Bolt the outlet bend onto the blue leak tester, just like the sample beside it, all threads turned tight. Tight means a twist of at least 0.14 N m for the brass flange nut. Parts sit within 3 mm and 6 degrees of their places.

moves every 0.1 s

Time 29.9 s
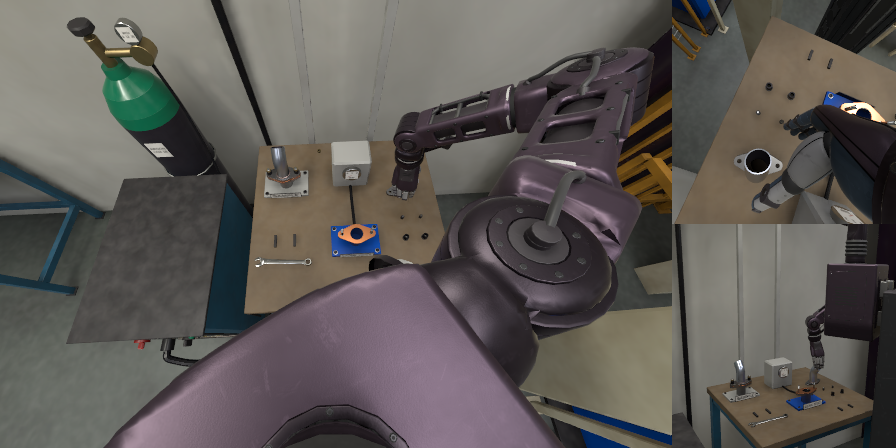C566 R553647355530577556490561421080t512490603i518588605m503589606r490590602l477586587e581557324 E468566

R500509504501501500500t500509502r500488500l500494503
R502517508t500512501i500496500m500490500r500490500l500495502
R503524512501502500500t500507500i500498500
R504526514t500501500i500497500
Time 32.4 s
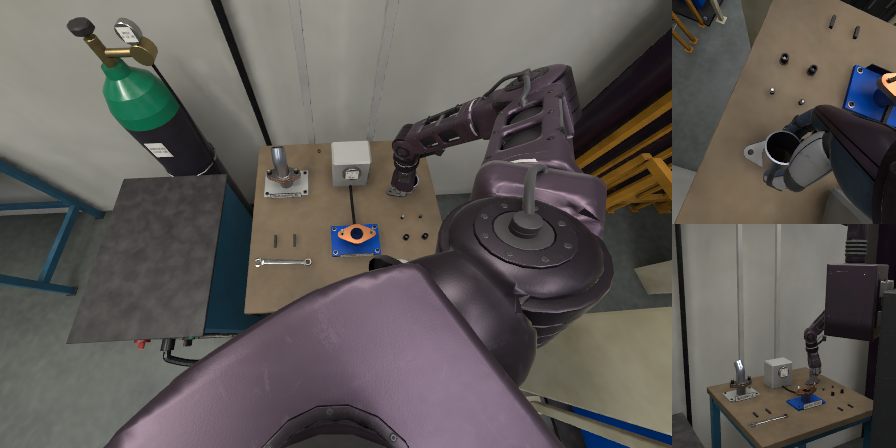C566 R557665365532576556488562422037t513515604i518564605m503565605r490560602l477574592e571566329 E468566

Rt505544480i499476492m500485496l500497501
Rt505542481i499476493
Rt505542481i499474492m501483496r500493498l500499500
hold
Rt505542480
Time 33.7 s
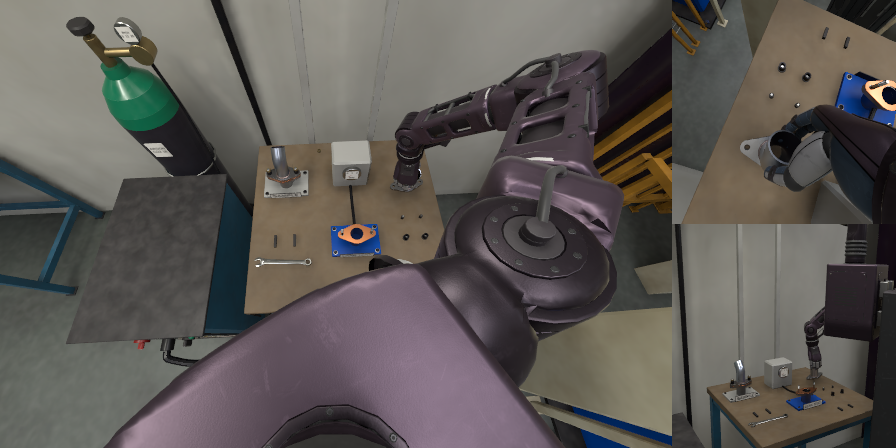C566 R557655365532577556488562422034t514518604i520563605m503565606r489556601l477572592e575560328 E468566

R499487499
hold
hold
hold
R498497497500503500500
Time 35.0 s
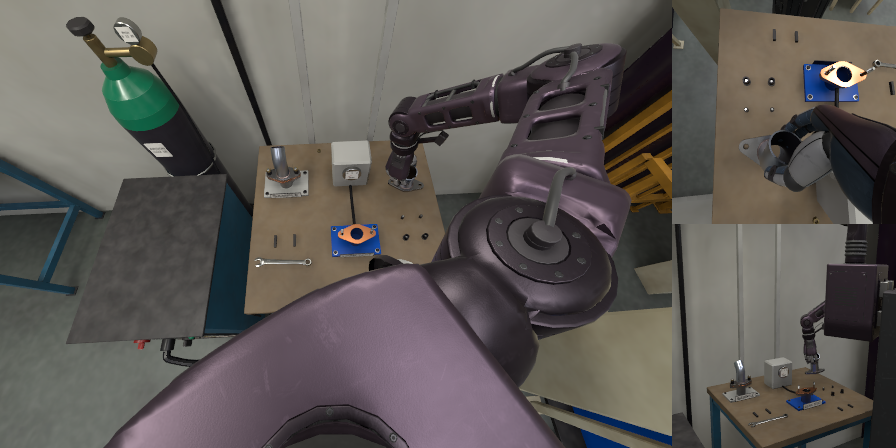C566 R551647360551577540458562434034t513518604i521563605m503565606r489557602l477572592e576558327 E468566

R488487491501521500500
R488487492500521501500
R489487492500520501500
R490487491501520500500
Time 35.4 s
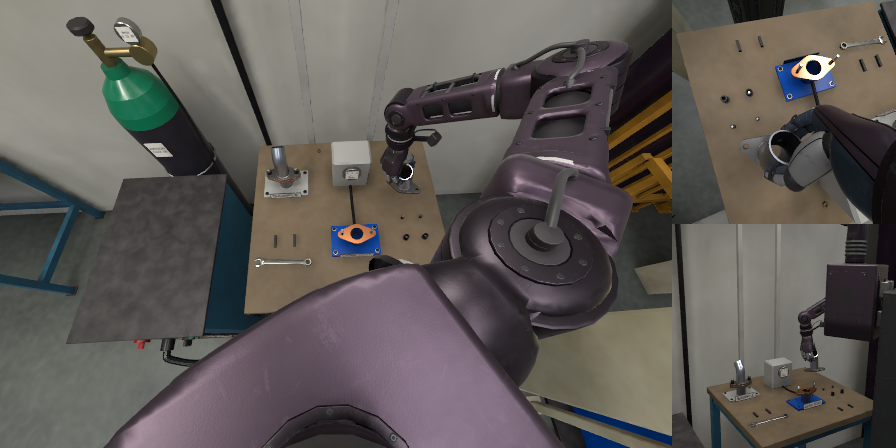C566 R547642356559577524440562449034t513518604i521563605m503565606r489557602l477572592e576557327 E468566

R490487491501520500500e501494500
R489487491500521500500
R489487492500521500500
R489487492501521500500
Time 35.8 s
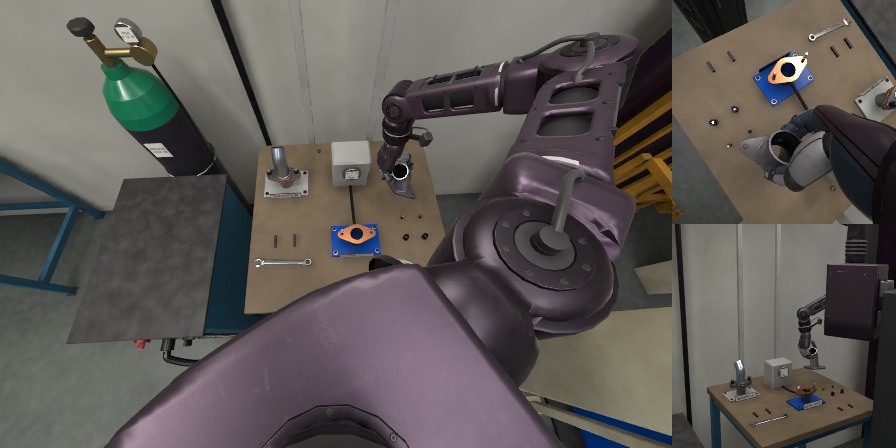C566 R544638353564577506428562468034t513518604i521563605m503565606r489557602l477572592e577555327 E468566

R490487492501520500500
R490487491501520500500
R490487491501521500500i496472490
R490488491501521500500
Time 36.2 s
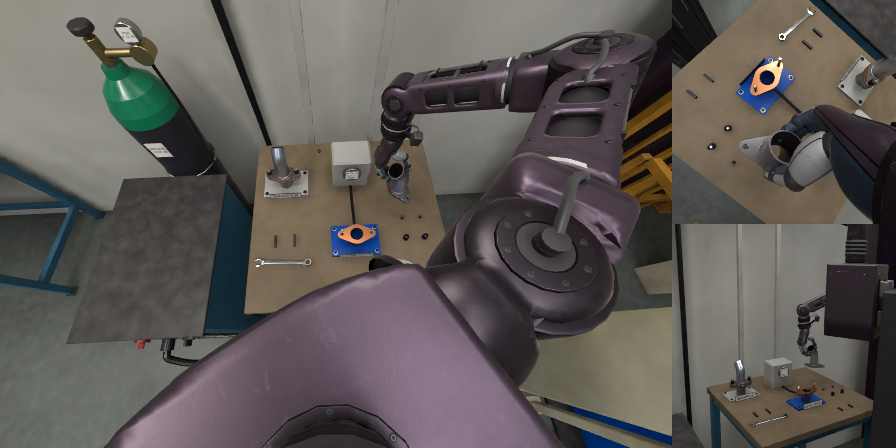C566 R540633349563577489422562490034t513518604i520563605m503565606r489557602l477572592e578554326 E468566

R490488492500521500500
R490490492500520500500i500473491
R490492492501520500500
R491494491501520500500
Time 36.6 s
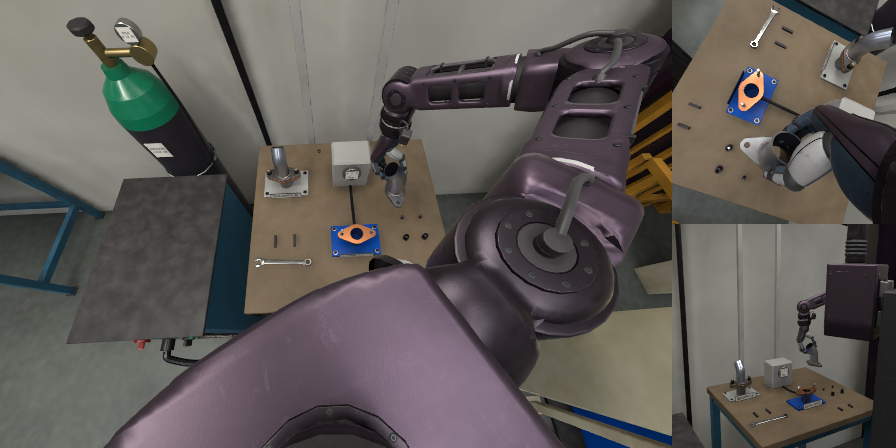C566 R536630346557577472423562513033t515518604i518563605m503564605r489557602l477572592e580553325 E468566

R491495491501520500500
R491496491500521500500
R491497491500521500500
R491499491501520500500
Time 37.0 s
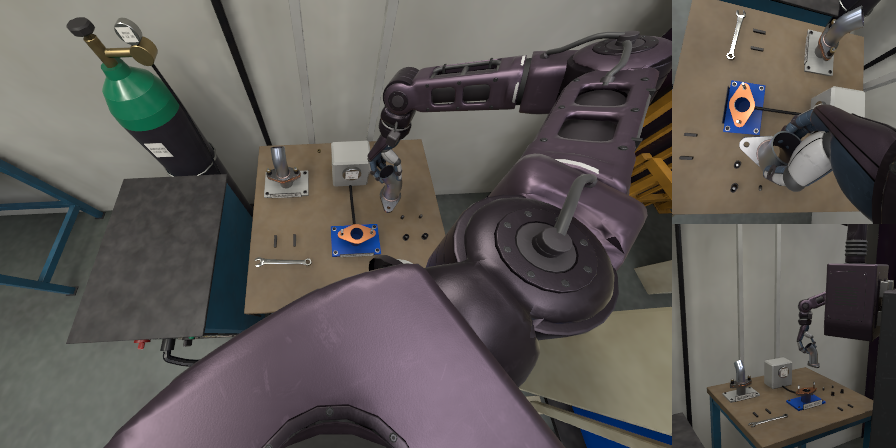C566 R533628342547577458430562535033t515518604i519562605m503564606r490557602l477572592e582553323 E468566

R491501492501520499500t501541480i497473490r501496499
R491501491501521499500
R491501491500521500500
R491501491500521500500i503475492m502485495
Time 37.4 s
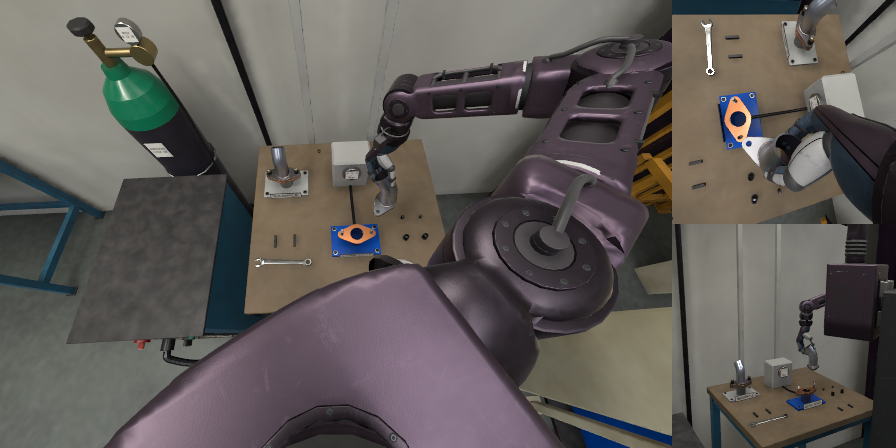C566 R529629339534578447443562554033t514517604i513563605m503563605r489557602l477572592e583553322 E468566

R491502491501520500500
R491502491501520499500
R491502490500520499500t501541480i500474491r501494498e502499499
R491501490500521500500e501498499
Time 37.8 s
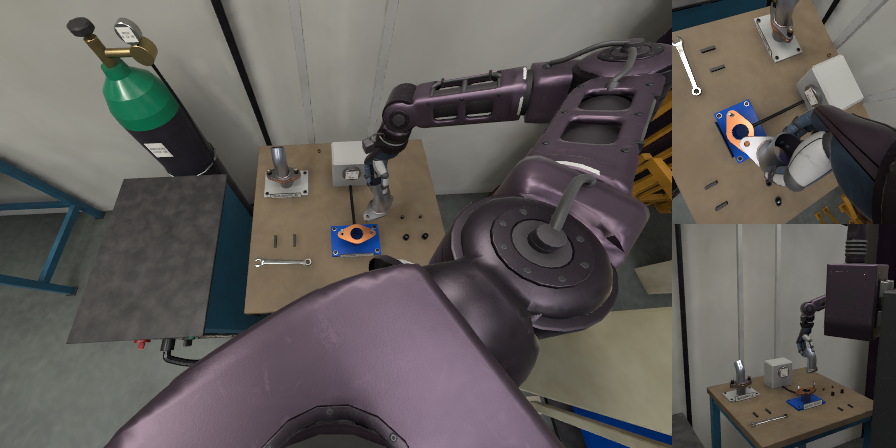C566 R525631335518578440461562568033t513518604i517562605m505564605r490558602l477572592e583554322 E468566

R491501491500521500500
R492501491500521499500
R492501490500520499500
R492501490501521499500
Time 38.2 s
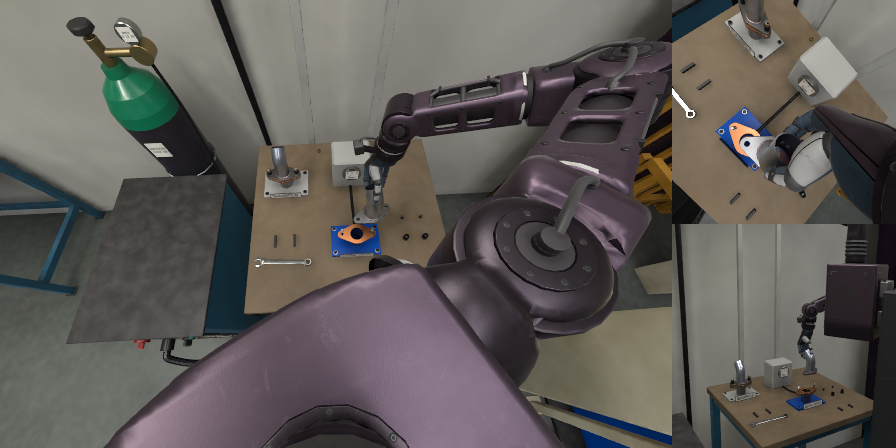C566 R522631332501578437482562577033t513517604i516562605m505564605r490558602l477572592e584554321 E468566

R491502490501521500500
R491502490500520500500
R492502490500520499500
R492502490500519499500
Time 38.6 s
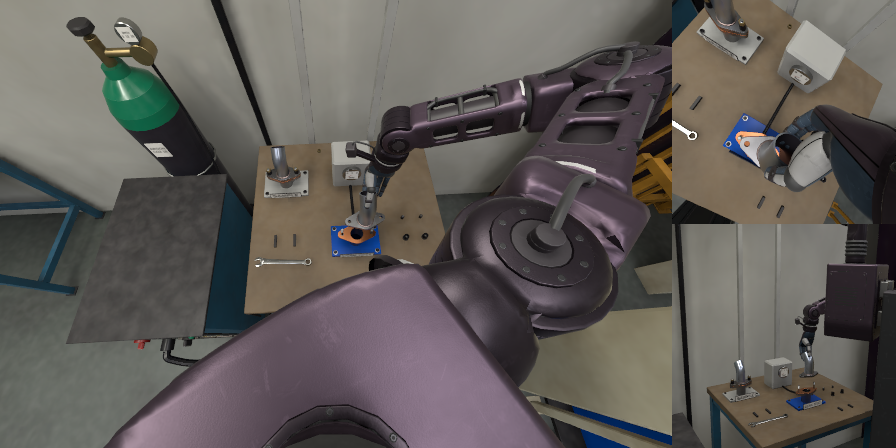C566 R518633328484578440505561579033t513517604i516562605m505564605r490558602l477572592e584555321 E468566

R493502491500517499500
R494503492500515500500
R495504494500512500500
R496505496500508500500
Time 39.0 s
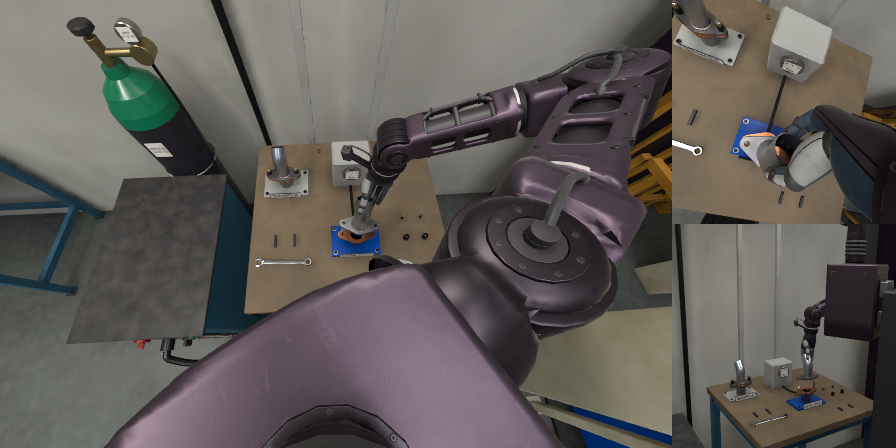C566 R515634325472579445522561576033t513517604i516562605m505564605r490558602l477572592e583556322 E468566

R497507497
R499505498500502500500
hold
hold
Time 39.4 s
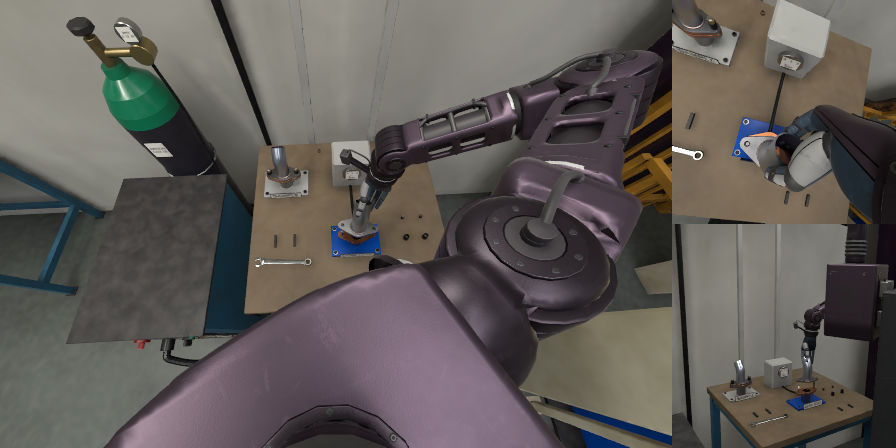C566 R515637325470579446525561575033t513517604i516562605m505564605r490558602l477572592e582557323 E468566

R499498499
hold
R498499499500499499500
R498500500499498499500
R498500500499496499500
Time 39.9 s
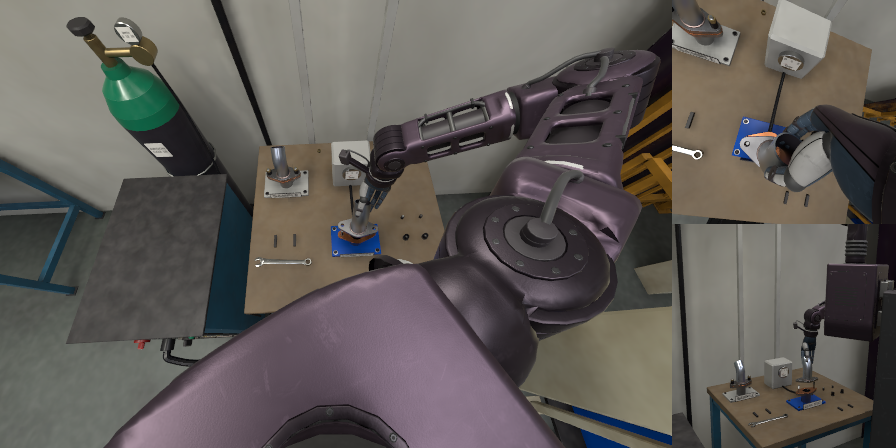C566 R515637325471579446525561575033t513517604i516562605m505564605r490558602l477572592e582557323 E468566

R498500500500496499500
R498500500500495499500
R498501500500495499500
R498501501500495499500
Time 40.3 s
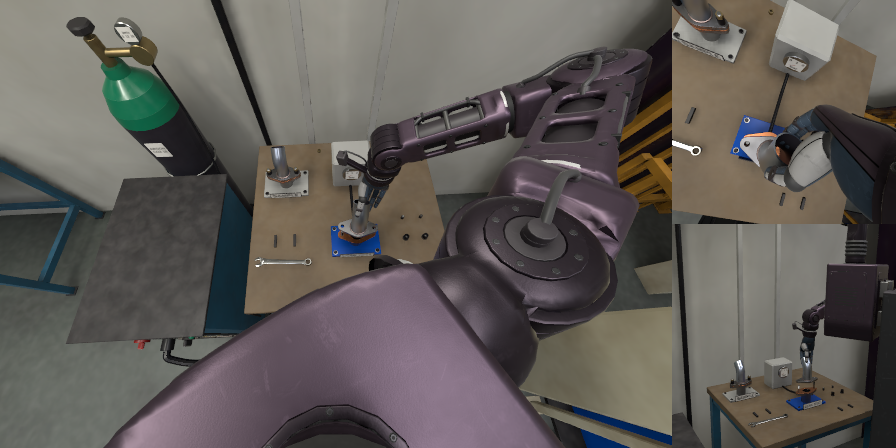C566 R514637325475579444520561577033t513517604i516562605m505564605r490558602l477572592e580557324 E468566

R498501500500496499500
R498500500500496499500
R498500500500497499500e494498504
R498500500500497499500
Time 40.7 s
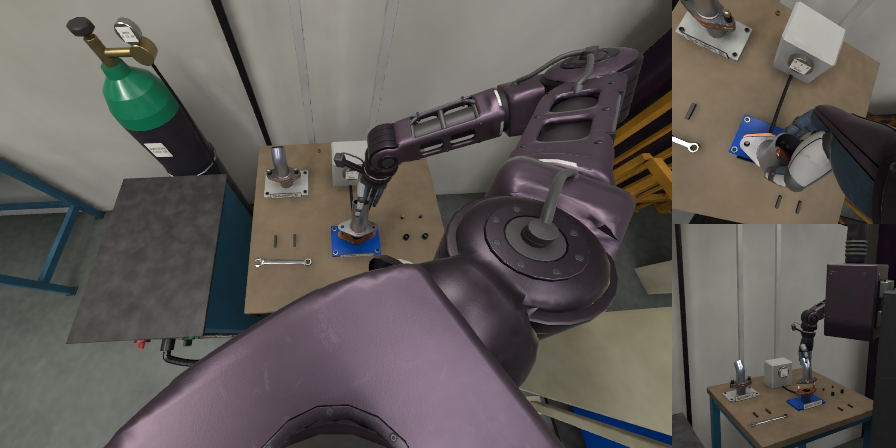C566 R514638325479579442517561577033t513517604i516562605m505564605r490558602l477572592e579557326 E468566

R498500500500497499500
R498501499
R499501499
R499501499500499500500
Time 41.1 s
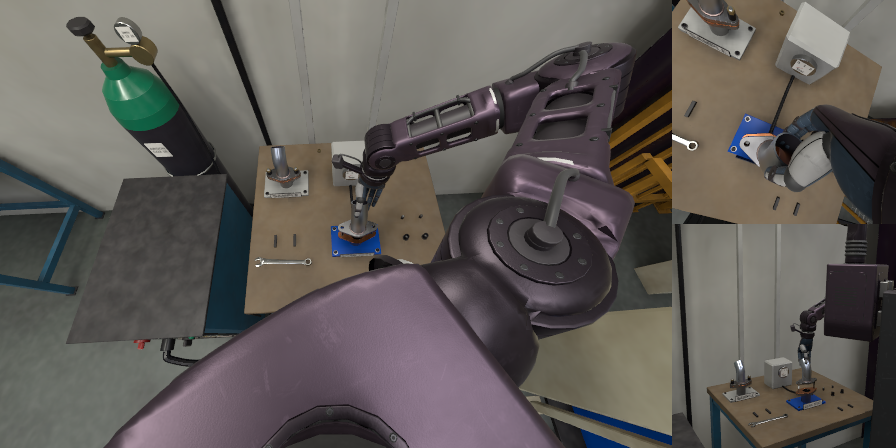C566 R514639325482579442515561578033t513517604i516562605m505564605r490558602l477572592e577557326 E468566

Rm499485495
hold
hold
hold
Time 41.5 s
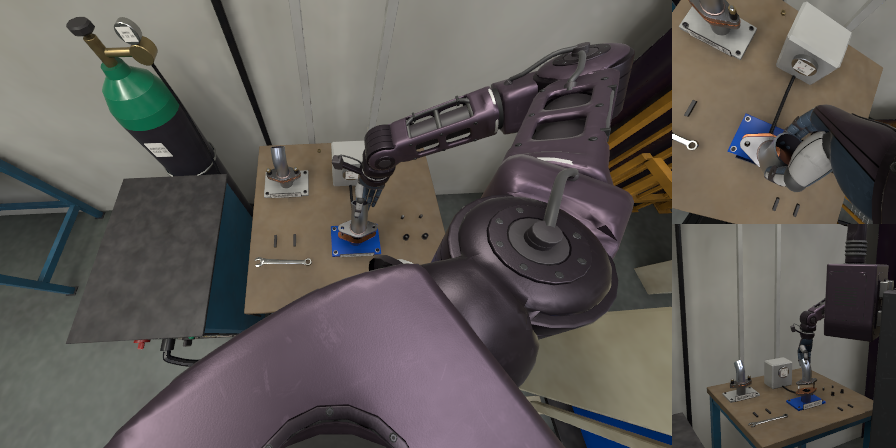C566 R514639326482579442514561578033t513518604i516562605m503564605r490558602l477572592e577557327 E468566

R499499500500499500500
hold
hold
R500499499
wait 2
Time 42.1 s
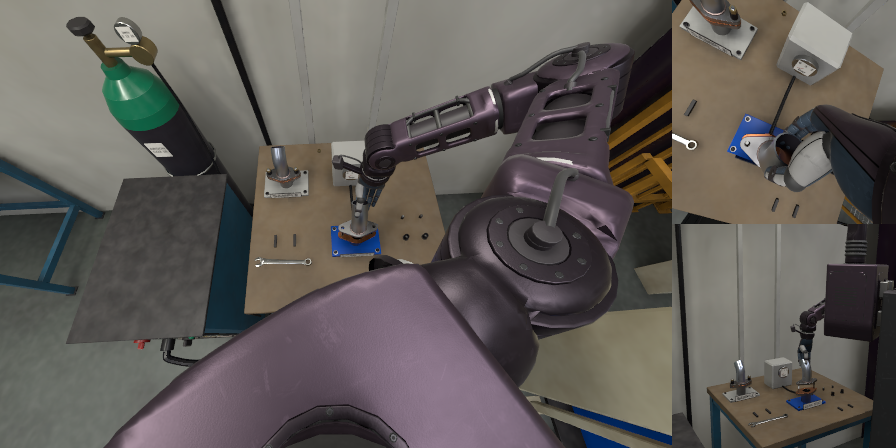C566 R514639326482579442514561578033t513518604i516562605m503564605r490558602l477572592e577557327 E468566

R499499499
hold
R499499499501499500500
hold
R499500498501498501500t501541480i501474491r500494498
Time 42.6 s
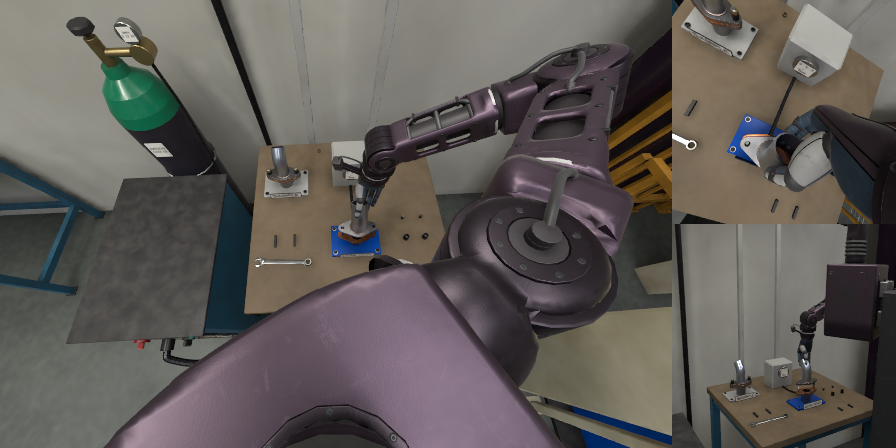C566 R514640326483580442513560579033t513518604i516562605m503564605r490558602l477572592e577557327 E468566

hold
hold
Rt502541481i499476492
hold
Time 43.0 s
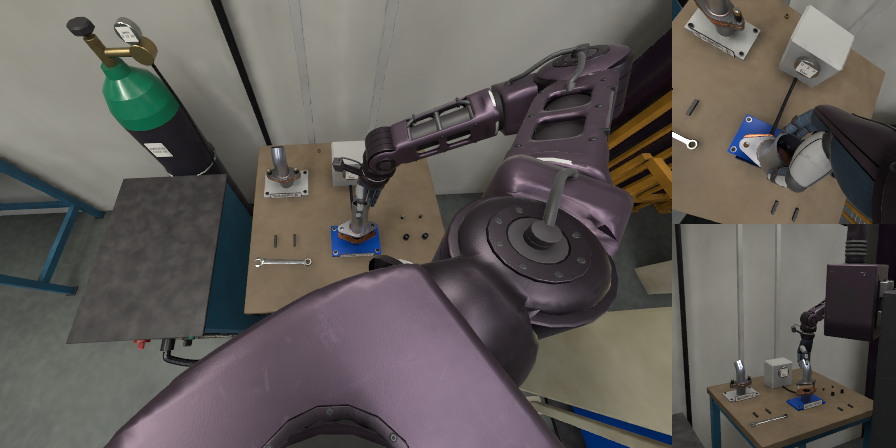C566 R513640325483580442511560579032t510518604i519561605m503565605r489559602l477572592e577557326 E468566

hold
Rt505540481i498477492
R499499499500502499500
R499500499
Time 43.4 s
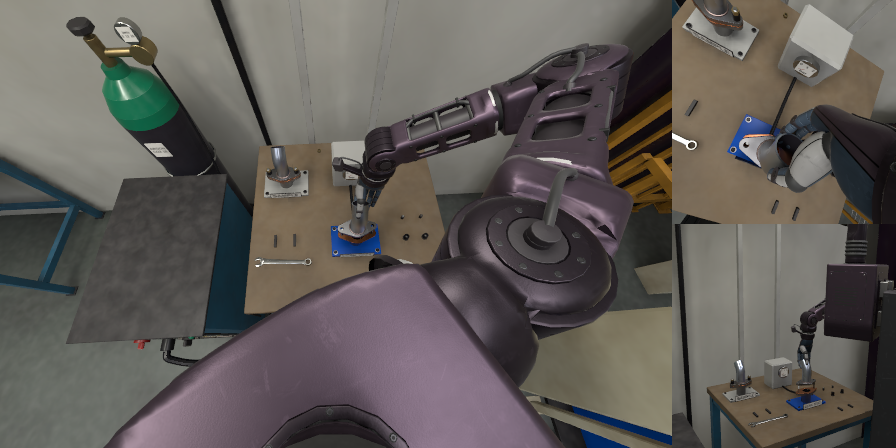C566 R513640326483580442513560579032t509518604i520560605m503565605r489560602l477572592e577557327 E468566

R499500499500502498500t506540481i497478492m500483495
R499499499500502498500
R499499499499502499500
R499499499499502499500t507541481i498477492
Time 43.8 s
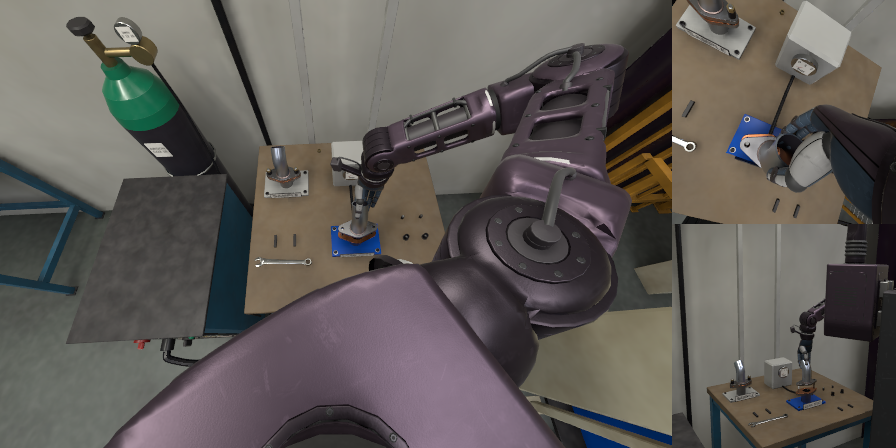C566 R513640325482580442516560578032t510518604i519561605m502565605r489559602l477572592e577558327 E468566

hold
hold
R500500499500499500500
R500502499500498501500
